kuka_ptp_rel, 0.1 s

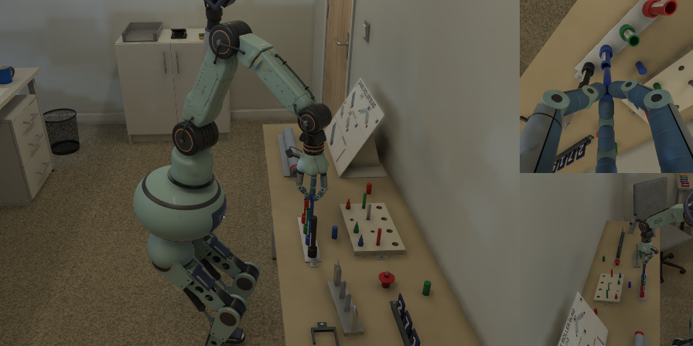R joints 21 9 108 5 53 -57, 392 -154 967, 1 0 -100, 84 54 1, 6, tips 0 -9 146, 10 5 146, -10 6 146. Torso joints 207. Base. Camera 588 -1475 1793, -23 84 -49, 97 26 -1

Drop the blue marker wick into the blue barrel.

PTP_REL {A1 0.09, A2 0.19, A3 0.39, A4 0.05, A5 -0.59, A6 -0.16}
GRIP(0.0)
